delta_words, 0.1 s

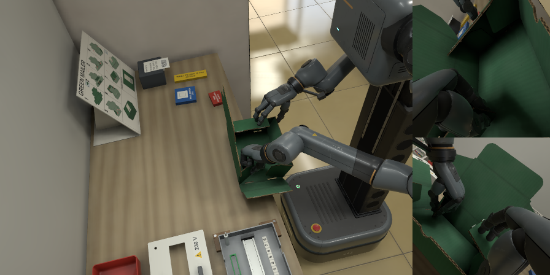R 119 890 818, -40 90 -19, -81 -44 -38, 77, tips 17 -1 124, 28 93 125, 6 91 124, -13 41 66. L 40 945 646, -26 95 -15, 56 2 -83, 0, tips 17 -39 123, 24 -53 126, 6 -51 123, -14 -43 56. Base. Camera 1776, -9 76 64, 99 12 0

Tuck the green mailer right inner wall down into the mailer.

R left 4 down 2 near 2 tipaway 1 tipright 1 close 48t502540498i499483502m500486499r500500497 L right 3 down 18 near 3 tipright 2t506466481i498523489m500513492r500500500 B500500500
